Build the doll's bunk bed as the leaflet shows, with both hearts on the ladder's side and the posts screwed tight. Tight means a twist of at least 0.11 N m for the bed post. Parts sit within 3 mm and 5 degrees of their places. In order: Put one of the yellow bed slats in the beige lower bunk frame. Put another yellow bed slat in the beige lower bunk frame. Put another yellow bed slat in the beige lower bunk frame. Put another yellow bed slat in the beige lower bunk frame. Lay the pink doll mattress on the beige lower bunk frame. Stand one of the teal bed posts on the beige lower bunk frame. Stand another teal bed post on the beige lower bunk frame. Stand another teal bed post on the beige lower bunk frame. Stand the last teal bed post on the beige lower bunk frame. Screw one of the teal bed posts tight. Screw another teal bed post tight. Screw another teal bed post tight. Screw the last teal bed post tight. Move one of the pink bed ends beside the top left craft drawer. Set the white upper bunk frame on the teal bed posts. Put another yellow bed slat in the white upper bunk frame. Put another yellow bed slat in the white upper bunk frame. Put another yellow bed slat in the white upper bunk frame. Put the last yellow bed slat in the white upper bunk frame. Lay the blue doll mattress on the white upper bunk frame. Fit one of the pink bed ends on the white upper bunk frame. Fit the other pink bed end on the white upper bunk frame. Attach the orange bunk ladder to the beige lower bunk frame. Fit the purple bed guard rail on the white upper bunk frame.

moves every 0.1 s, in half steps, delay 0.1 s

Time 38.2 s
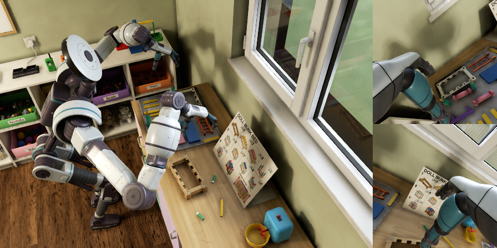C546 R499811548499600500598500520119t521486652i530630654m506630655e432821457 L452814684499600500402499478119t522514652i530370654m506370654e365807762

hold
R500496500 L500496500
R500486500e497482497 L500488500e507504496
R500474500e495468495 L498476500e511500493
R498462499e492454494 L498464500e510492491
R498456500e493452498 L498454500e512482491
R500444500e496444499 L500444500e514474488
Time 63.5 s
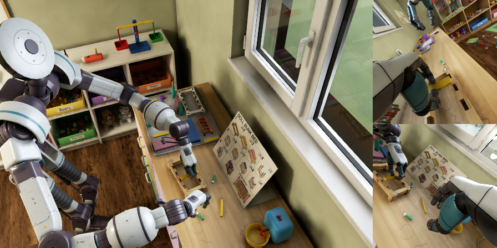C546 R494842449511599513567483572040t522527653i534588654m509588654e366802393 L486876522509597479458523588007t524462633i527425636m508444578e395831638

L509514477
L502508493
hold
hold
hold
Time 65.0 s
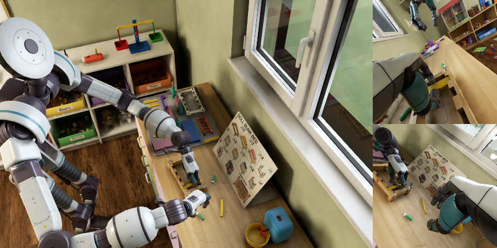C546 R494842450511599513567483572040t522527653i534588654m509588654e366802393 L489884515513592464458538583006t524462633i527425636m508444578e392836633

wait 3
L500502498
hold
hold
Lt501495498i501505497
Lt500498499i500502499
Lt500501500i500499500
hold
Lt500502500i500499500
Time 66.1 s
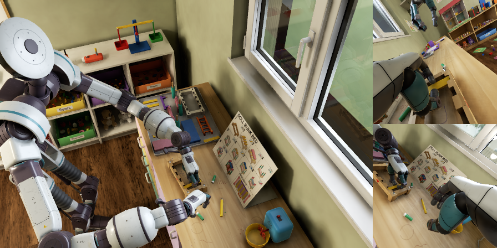C546 R494842450511599513567483572040t522527653i534588654m509588654e366802393 L489885515513592464458538582007t524462633i526425636m508444578e391837633

Li500498500
Lt500504500i499496500
Li499494500m500501504
Lt500501500i499496499m500500507
Lt500499500i500498499m500500507
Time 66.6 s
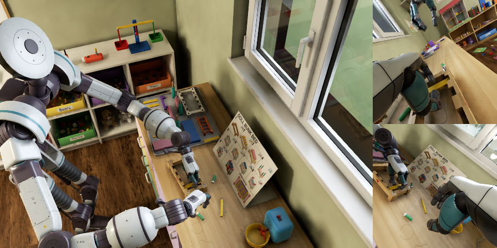C546 R494842450511599513567483572040t522527653i534588654m509588654e366802393 L489885515513592464458538582012t524466633i526421636m508445579e391837632

L500498500m500500507
L497486505t500499500m500501506
L495474512502500501500m500501506
L489466530505502503500
L481466548507504502500
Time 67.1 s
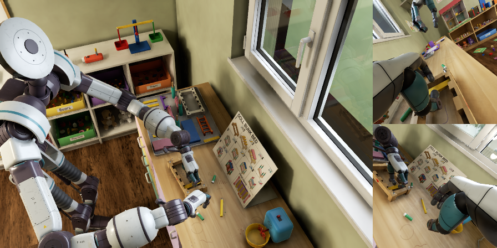C546 R494842450511599513567483572040t522527653i534588654m509588654e366802393 L489882516513592464458538583012t524465633i526419635m508446590e391836634

L470472573511504503500m500500501
L462478588514506505500
L458482597516508506500
L456486599516508508500
L455488602516508508500
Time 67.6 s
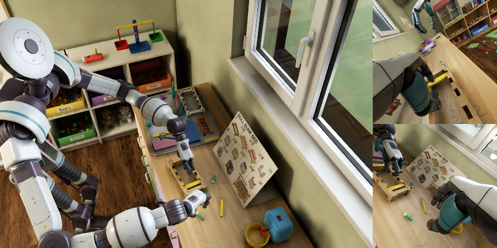C546 R494842450511599513567483572040t522527653i534588654m509588654e366802393 L481876534509596473461528587011t524464633i526419635m508446592e388830650

L455490602516508506500
L455492602516508506500
L454494600518508506500e472450573
L455498602518506506500e472448571
L454500600518506506500
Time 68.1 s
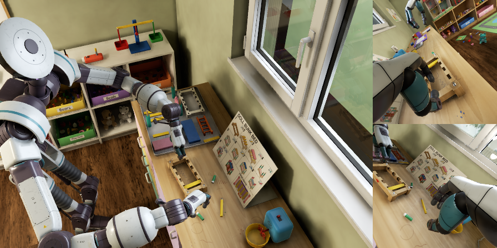C546 R494842450511599513567483572040t522527653i534588654m509588654e366802393 L469873559503599486465514593011t524464633i526419635m508446592e380819669

L452504600516508508500
L452504600516508506500
L453508602518508506500
L452510600518506506500
L454514600518506506500
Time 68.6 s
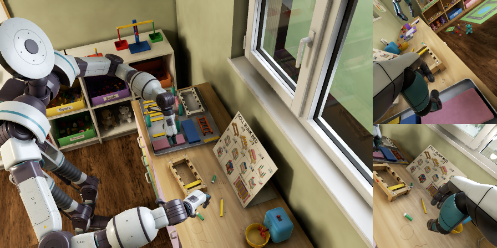C546 R494842450511599513567483572040t522527653i534588654m509588654e366802393 L457874584499600500470499595011t524464633i526419635m508446592e371807684

L454516600517508504500
L454516600517508504500
L454518600517506504500
L458518590515506504500
L466514578514506505500
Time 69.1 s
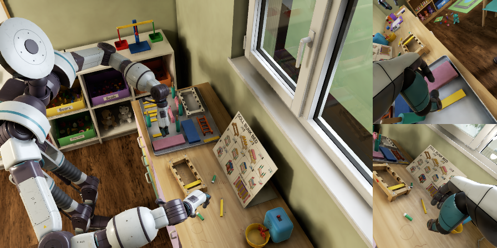C546 R494842450511599513567483572040t522527653i534588654m509588654e366802393 L445877610497599515476485596011t524464633i526419635m508446592e360795696

L475510558511504503500
L483508539509502502500
L490506519
hold
hold
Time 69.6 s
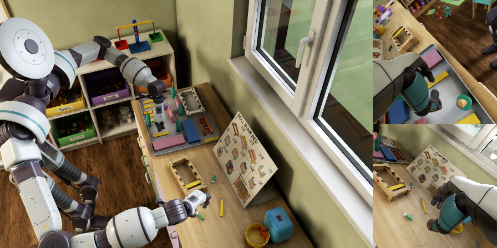C546 R494842450511599513567483572040t522527653i534588654m509588654e366802393 L438880623495597523479476595011t524464633i526419635m508446592e355788700

hold
Lt500504500i499496500
Lt500508501i499493500
L500502500t500510501i499490500
Lt499511504i498490504
Lt497508505i498491506
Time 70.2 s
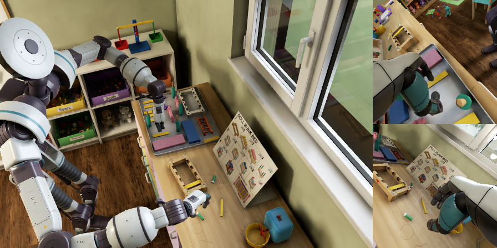C546 R494842450511599513567483572040t522527653i534588654m509588654e366802393 L438880623495597523479476595022t524471634i525412635m508446592e355788700

hold
Lt498502503
L500504500t500501502i500500501
L502514501t500501501e505502497
L505526503t501501500e509508494
